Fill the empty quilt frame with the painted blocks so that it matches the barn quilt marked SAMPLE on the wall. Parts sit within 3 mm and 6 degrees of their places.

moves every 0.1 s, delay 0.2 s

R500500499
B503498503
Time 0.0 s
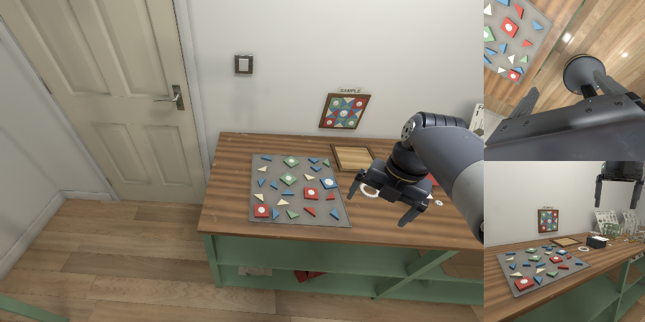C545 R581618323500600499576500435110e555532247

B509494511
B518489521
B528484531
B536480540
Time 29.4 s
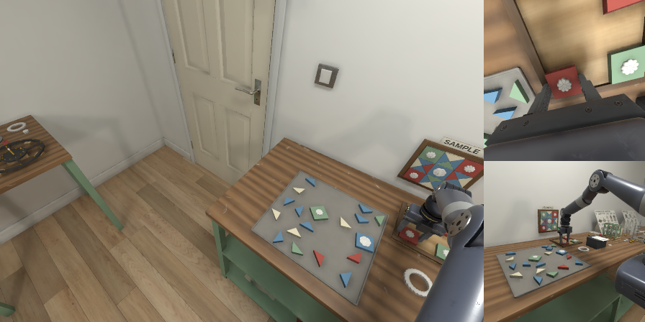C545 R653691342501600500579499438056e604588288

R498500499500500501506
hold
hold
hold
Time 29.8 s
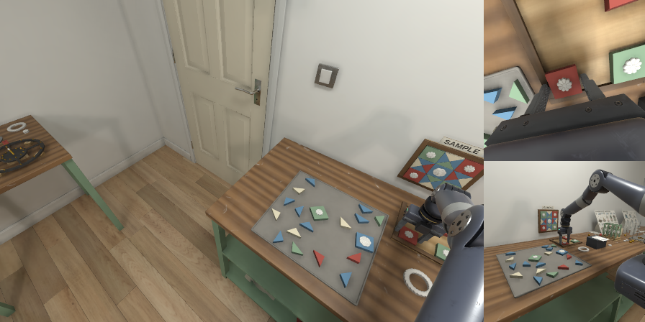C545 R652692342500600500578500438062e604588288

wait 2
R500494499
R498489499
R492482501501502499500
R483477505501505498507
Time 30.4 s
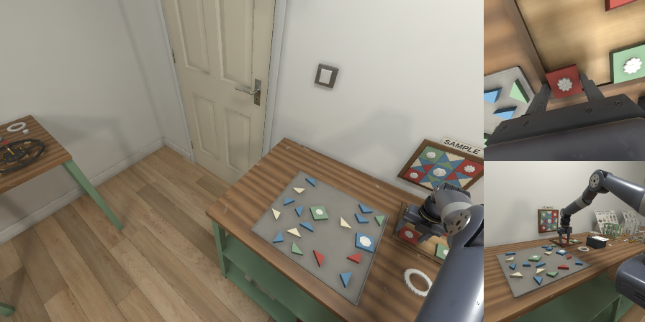C545 R652691342500600500578500438062e604588288

R469481510501510496500
R456491513501514495500
R448497515501516495500
R445499517502517495500
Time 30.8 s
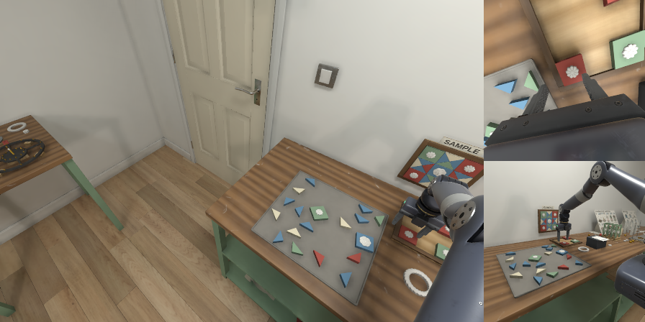C545 R645683345503600501573498432069e598579288

R444499517502517495500
R444499516503517494500
R445499516504517494500
R444499517504517495500
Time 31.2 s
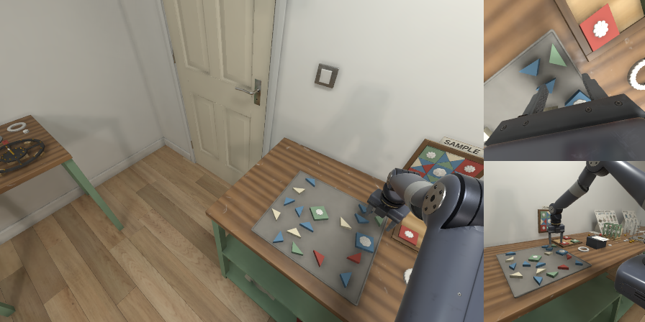C545 R621683352512599501553494416069e583571293

R445499517504517495500
R444500516504517495500
R450501514504516495500
R457502512505513496500
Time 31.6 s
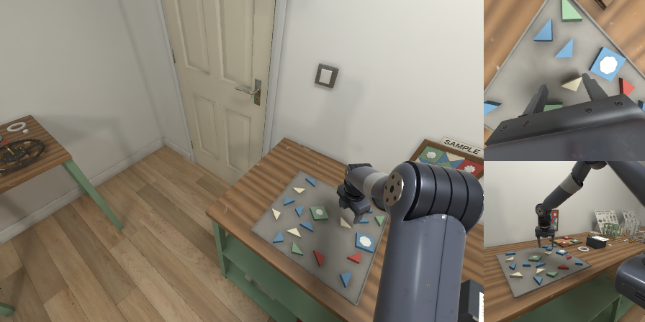C545 R597683360521598502530495405069e568569297

R472503508504509498500
R485502504502505499500
R496501501
R499500499
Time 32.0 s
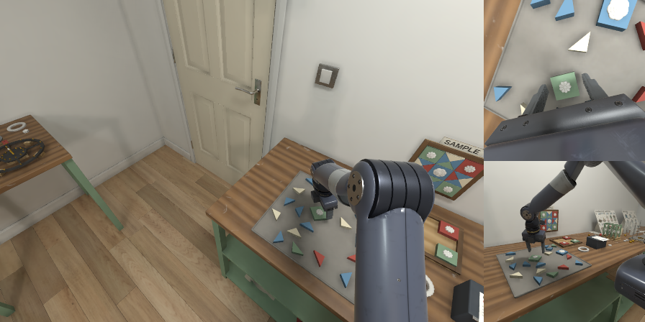C545 R579684366528596503511500401069e556570301

hold
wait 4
R501499498
hold
hold
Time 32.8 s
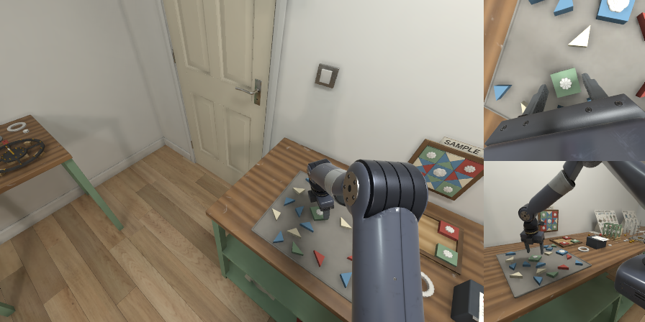C545 R578684366528596503509500400069e555571301

hold
R501503499
R501509499
R500513499
R500513499
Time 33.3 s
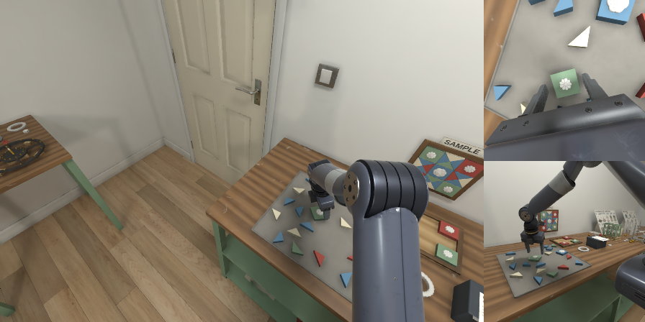C545 R578685366528596503509500400069e555571302

R500509499
R500505499
R500501499
R500500499500500500483
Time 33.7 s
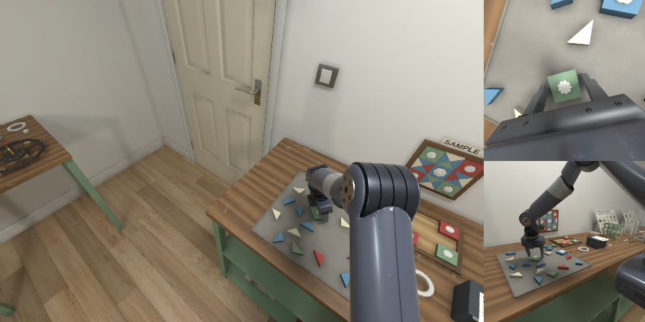C545 R578691366528596503509500400069e556575304

hold
hold
hold
R500498498
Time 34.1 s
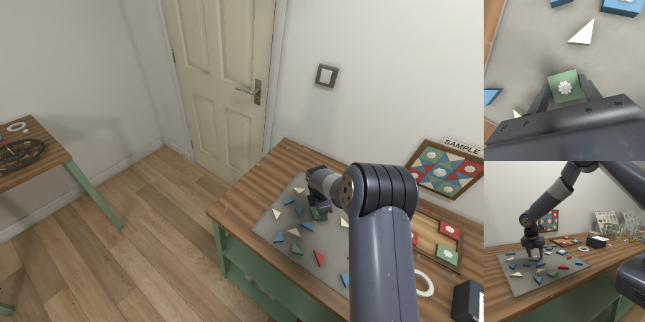C545 R578691366528596502509500400057e556575304

R500494498500500500495
R501488499
R504481499500499500500
R510477499500497501500
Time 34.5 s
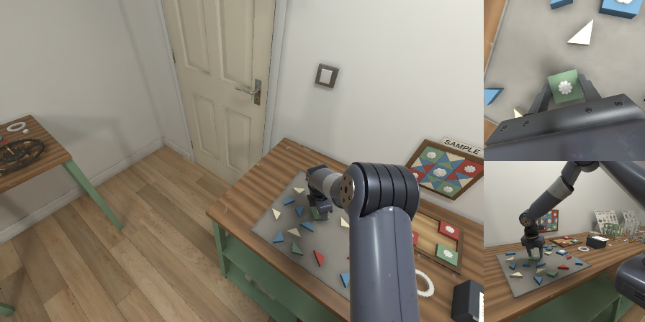C545 R578690366528596502509500400056e556575303

R526483499500494501500
R543492499500490501500
R554497499500487501500
R559498498500485500500
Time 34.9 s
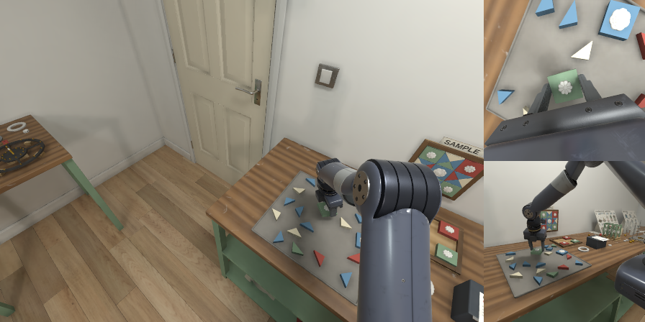C545 R587683366527596504516500401056e559570300

R562499498500485500500
R563499498500485500500
R562499499500485500500
R561498499500484500500
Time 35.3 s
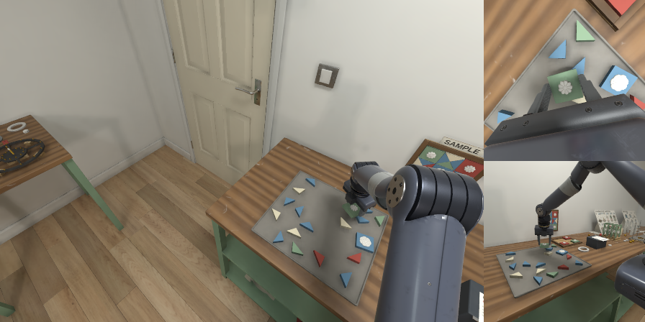C545 R612682366524597510537500407056e573572298

R563499498500484499500
R562499498501485499500
R563498498501485499500
R560499498501485499500
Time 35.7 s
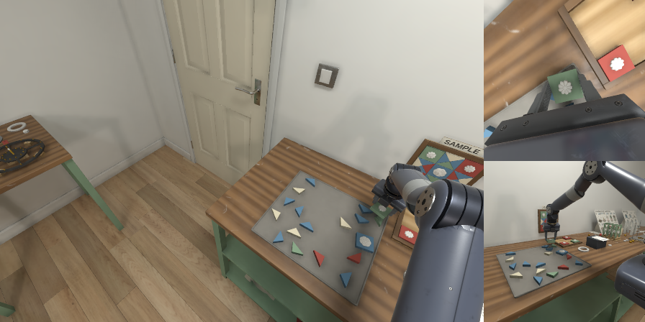C545 R640682366521597515558500419056e588579295

R556501499501486499500
R550503499501487499500
R532504499501491499500
R517504499501496499500
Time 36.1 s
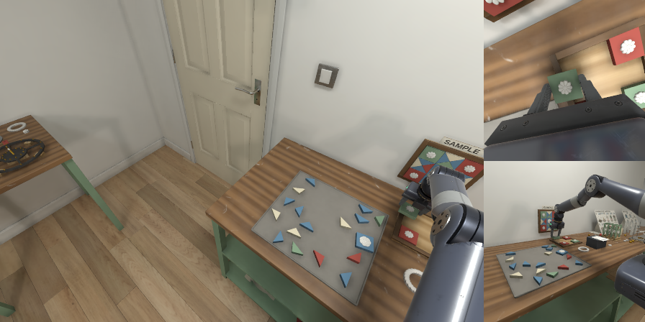C545 R665683365518596520574500433056e602594293

R506501499
R501500499500499499500
hold
hold
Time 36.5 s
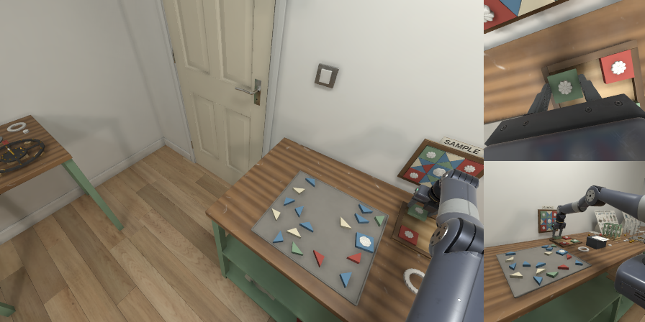C545 R672685365517596522578500438056e607604291

R500499499
hold
R500501499
R500502500501501500500
R501504501
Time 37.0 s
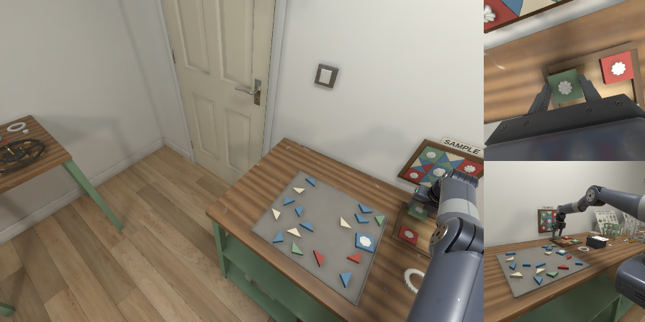C545 R672685365518596522579500438056e607604292

R501504501
R500505500501500500500
R499505499
R500504499
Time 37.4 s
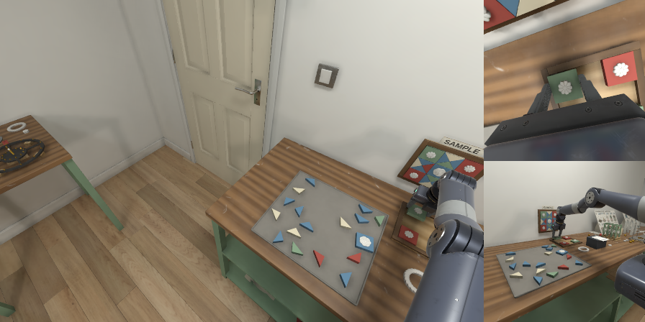C545 R672687366518596523578500438056e607606292

R500505499
R499505499
R499504499
R499504500
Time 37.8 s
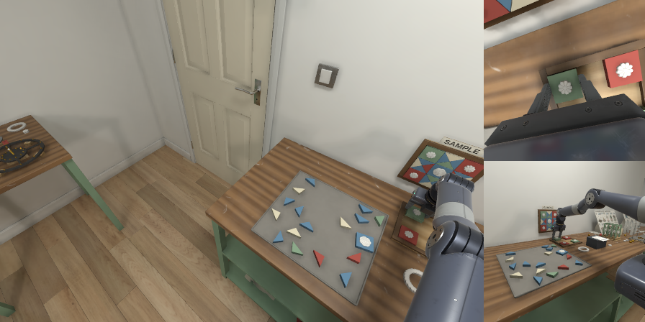C545 R672689366518596524578501438056e608608292

R499504502
R499502502
hold
R500500500500500499510
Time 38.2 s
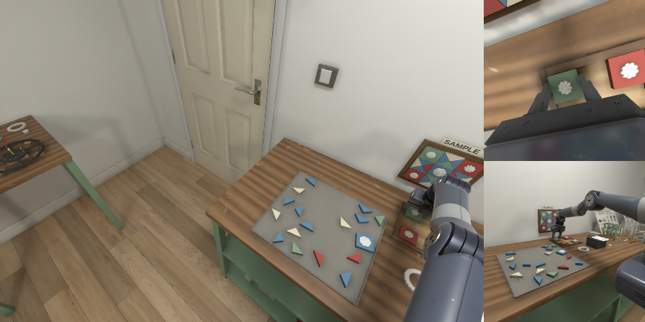C545 R672691367518596523578501438056e608610292

R500500499500500499506
hold
hold
R500499499
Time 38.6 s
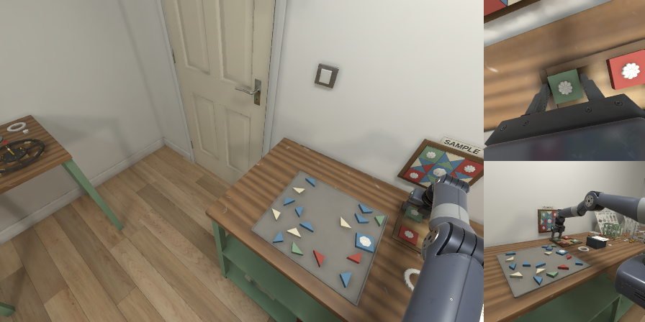C545 R672691367518596523578500438062e607610292

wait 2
R499494499
R498487499
R490480501500503501500
R480477504500506503478
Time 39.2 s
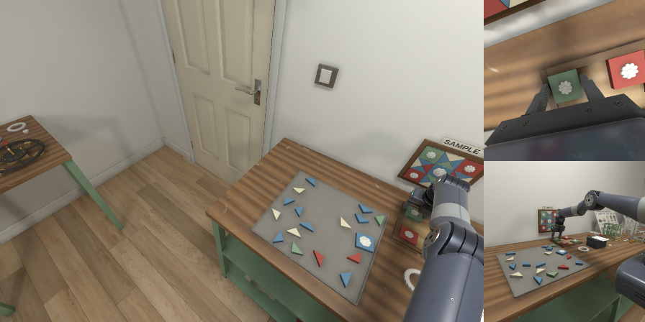C545 R672690367519595523578500438062e607610292

R464483508500509504500
R449492511499513505500
R441498513499515505500
R439499514499515506500
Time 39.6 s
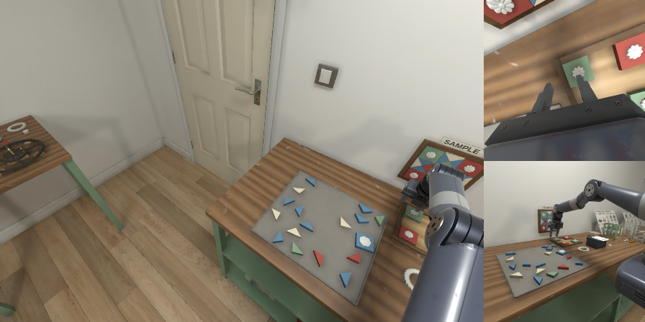C545 R660683370517596521571503430043e603599294

R438499513498516506500
R438499513498516506500
R438499514499516505500
R440500513498516505500
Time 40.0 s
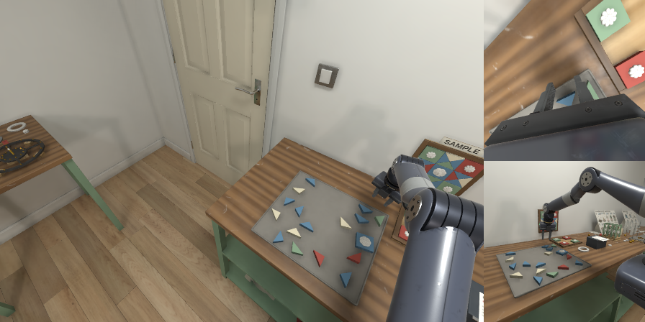C545 R634682376513598515552506415040e590589299

R439499513498516505500
R440499513498516505500
R439499513498517505500
R439500513498516504500
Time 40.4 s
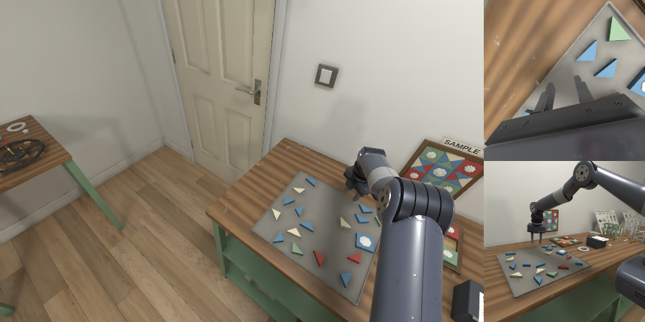C545 R607682382510599509529506404040e578587304

R438500513497516504500
R439499513497516504500
R444501512498515503500
R452502510498513502500
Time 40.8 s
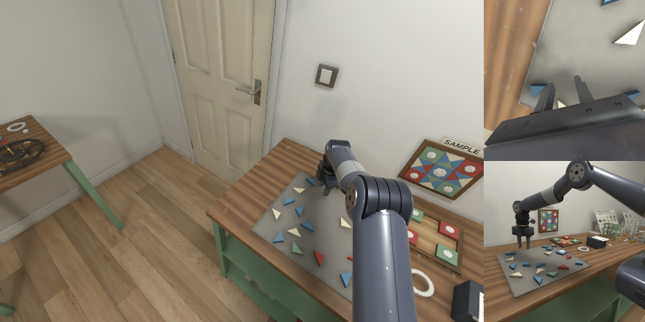C545 R581683389506600503504503400040e565589309

R468504506498509502500
R484503503500505502500
R494501501
R498500499500500500500
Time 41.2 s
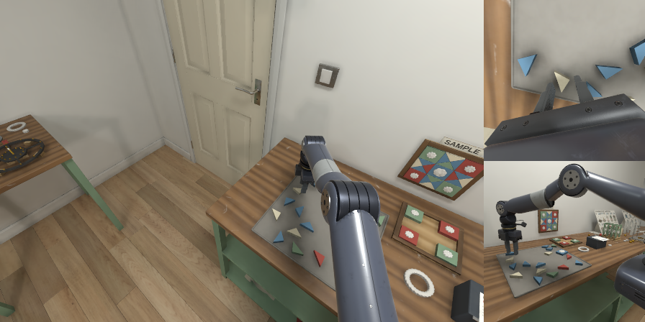C545 R563684393503600499487500401040e555597313

hold
hold
R500503500
R499508501
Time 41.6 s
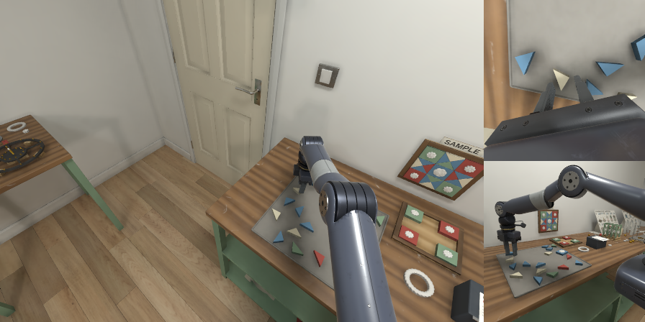C545 R562685393503600499486500401040e554598313

R499512501
R499513500
R500510499
R500506499
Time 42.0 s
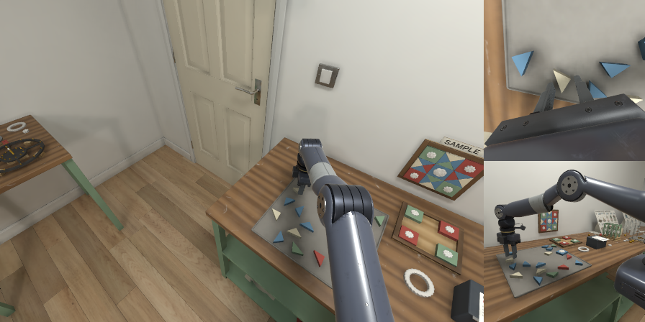C545 R562689394503600499486500401040e554601314

hold
R500500499501500501483
hold
R501499498500500500500
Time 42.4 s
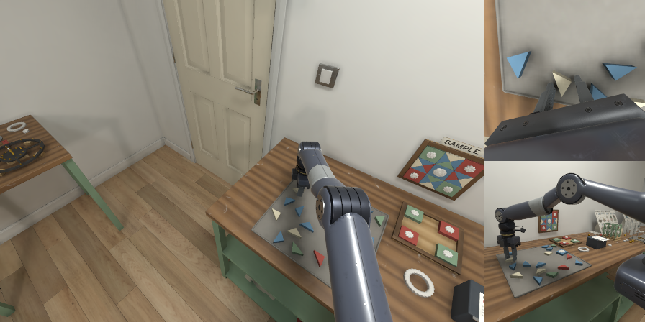C545 R562692394503600500487500401040e554604314

hold
R500498499
R500494499500500500495
R500488498
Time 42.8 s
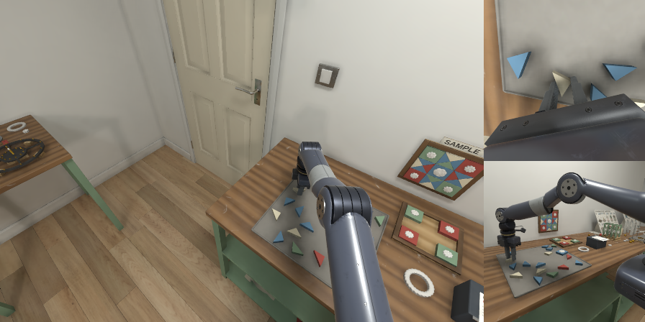C545 R562692394502600500486500401027e554603314

R503481497500499500500
R509477495500497500500
R524482490500492500500
R539491485500487500500
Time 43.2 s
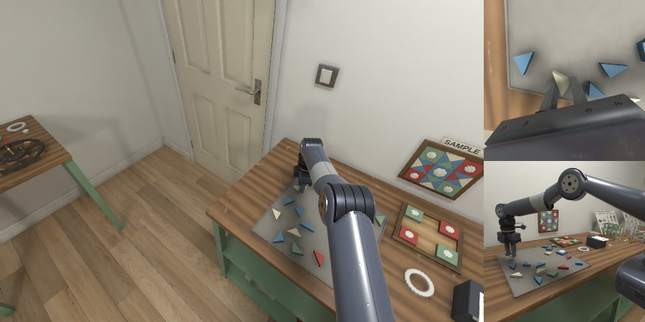C545 R563686393502600500488500401027e555600313

R550497480500484500500
R555499478500482500500
R558499477500481500500
R558499477500480499500
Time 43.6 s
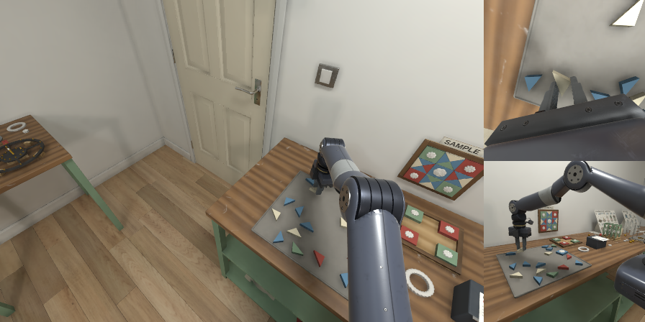C545 R580683387502600500508500400027e563591310

R558499477500480499500
R558499477500480500500
R558499477500481500500
R558499477500481499500
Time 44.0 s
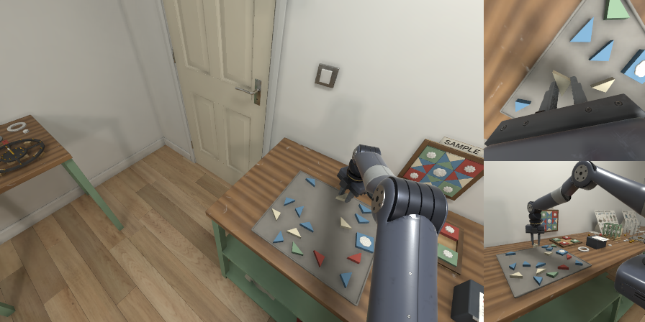C545 R606683377502600501537500407027e576587305

R557498478500481499500
R558499477500480499500
R557500477500480499500
R556499478500481499500
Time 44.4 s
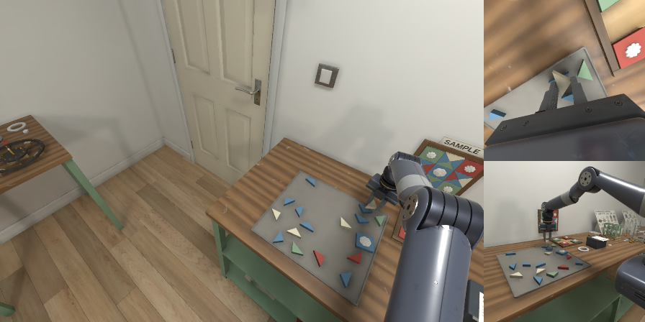C545 R631682368501600502563501422027e589589300

R553501479499482500500
R545504482500485500500
R530505487500490499500
R516504492500494499500
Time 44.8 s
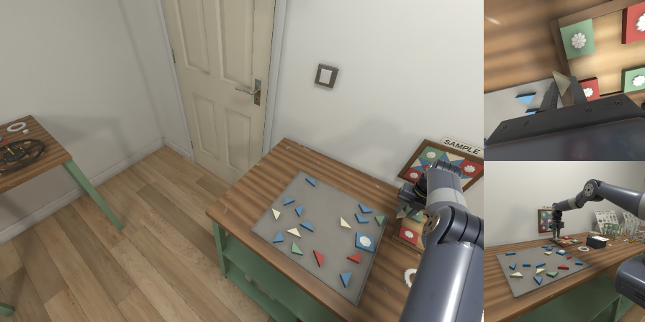C545 R654683359501600502582500443027e602598295

R505502497
hold
hold
hold
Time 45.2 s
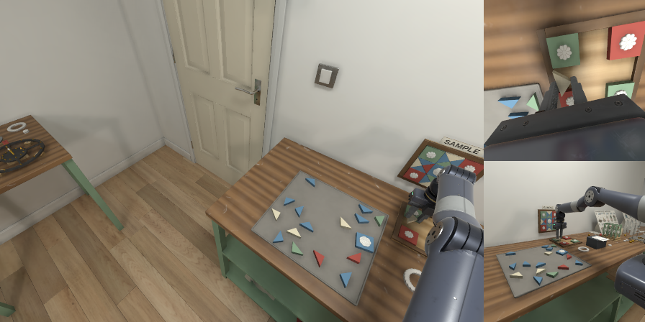C545 R661685356501600502586500449027e606605293

hold
hold
R499499500
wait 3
R499500498500502500500
R497502498500506500500
R496503498500509500500
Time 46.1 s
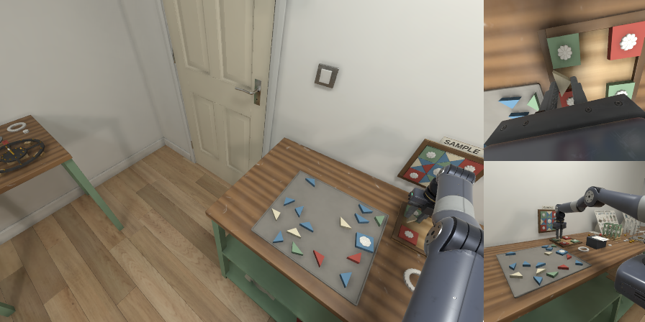C545 R661685356501600502586500449027e606605293

R496503499500508500500
R497503499500505500500
R499504499500503500500
R500505499
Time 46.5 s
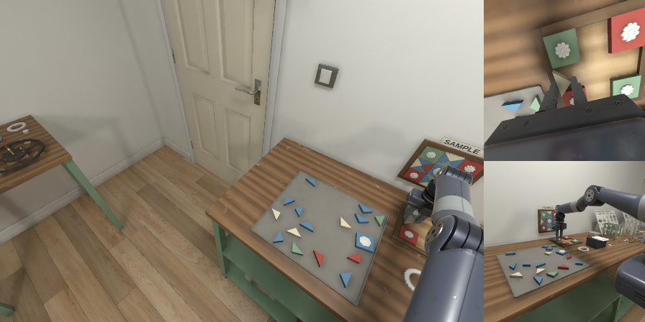C545 R660686356501600502580500440027e606604293

R500505499
R499505499
R499505499
R499505499
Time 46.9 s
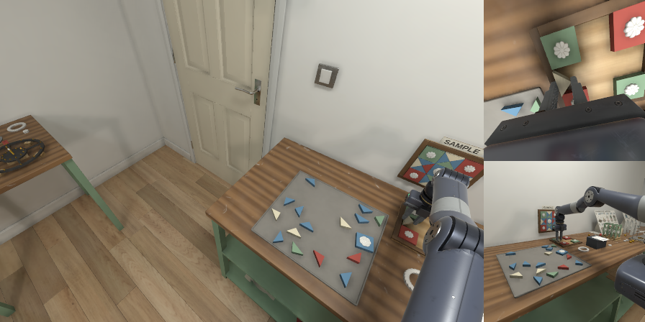C545 R659689356501600501579500438027e606606293

R499504500
R498502500
hold
R499500499
